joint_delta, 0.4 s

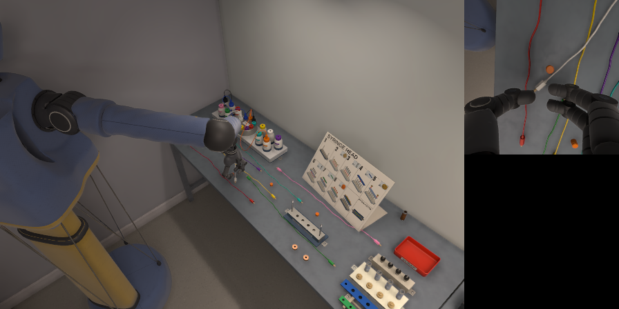R joints -8 85 -28 101 -55 -11 131, 436 -719 54, 0 1 -100, 84 -55 0, 19, tips 0 -22 158, 15 20 160, -15 20 160. Torso joints 926. Base. Camera -709 -1126 1402, 67 24 -70, 23 -97 -10

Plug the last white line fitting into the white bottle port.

R512470523487458480788501t500500500i500500499m500500500 B500500500
